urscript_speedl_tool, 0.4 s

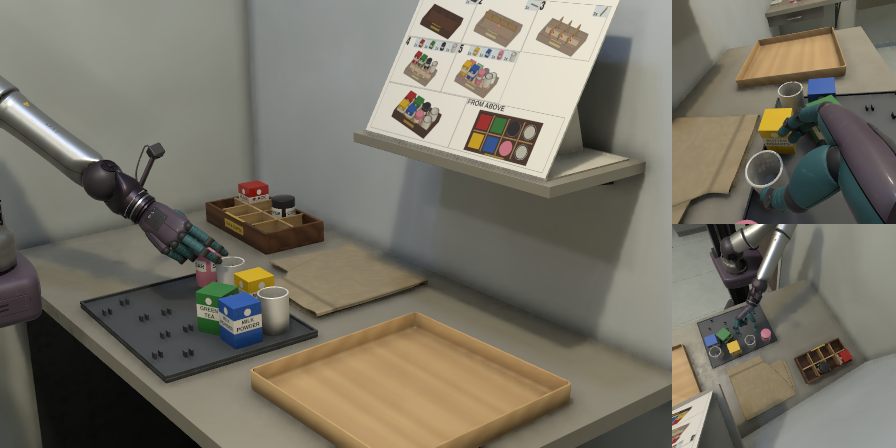R -243 604 1685, 67 67 33, 44 0 -90, 63, tips 15 8 125, 24 86 126, 6 86 125, -10 40 66, -21 39 60. Base. Camera 717, -1 32 95, 100 2 0

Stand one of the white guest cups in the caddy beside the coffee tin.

speedl(in_tool([-0.016, -0.001, 0.089, 0.00, 0.00, 0.00]), a=5)
rq_move(87)
set_thumb([0.000, 0.000, 0.000])
set_index([0.000, 0.000, 0.000])
set_middle([0.000, 0.000, 0.000])
set_ring([0.000, 0.000, 0.000])
set_little([0.000, 0.000, 0.000])
set_base([0.000, 0.000, 0.000])
